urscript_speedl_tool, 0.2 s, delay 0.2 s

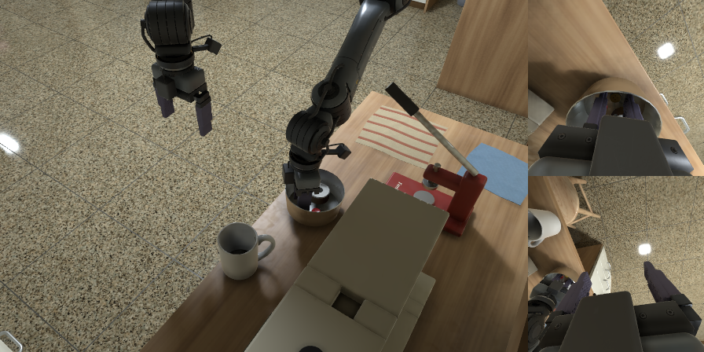R -164 545 686, 0 100 0, -82 0 57, 94. L 83 744 632, 0 100 0, -13 0 99, 30. Base. Camera 769, 0 72 69, 100 1 0

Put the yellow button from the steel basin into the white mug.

speedl(in_tool([0.000, 0.000, 0.000, 0.00, 0.00, 0.00]), a=5) # right
rq_move(0) # right
speedl(in_tool([-0.001, 0.000, 0.003, 0.00, 0.00, 0.00]), a=5) # left
rq_move(173) # left
set_base([0.000, 0.000, 0.00])
